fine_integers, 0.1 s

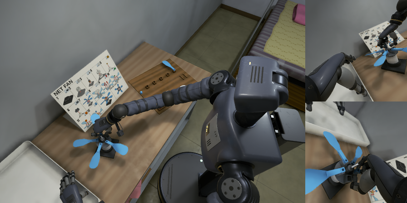R 635 -51 116, 7 -3 -100, 92 39 6, 12, tips 17 28 107, 17 66 107, 6 44 74, -10 40 66, -21 39 59. L 668 213 152, 17 -54 -82, -67 55 -50, 96, tips 15 12 123, 21 -106 124, 4 -106 125, -13 -107 122, -28 -104 102. Base. Camera 358 361 1088, 2 -57 -82, -99 -11 5
63457,-5079,11584,16914,25577,288,1184,1740,2810,10652,1737,6629,10736,605,4359,7416,-1013,4023,6589,-2127,3910,5937,66763,21292,15151,11336,-27164,9135,9600,1512,1202,12308,2106,-10568,12423,401,-10622,12529,-1250,-10690,12154,-2810,-10439,10220,0,0,0

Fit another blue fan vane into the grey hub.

64119,-5325,11629,16494,25906,-125,1417,1738,2820,10651,1546,7148,11055,598,4370,7439,-1018,3977,6615,-2091,3917,5945,66829,21258,15107,11338,-27162,9123,9600,1512,1201,12308,2106,-10567,12423,401,-10621,12529,-1250,-10689,12154,-2810,-10439,10220,2,-4,-1
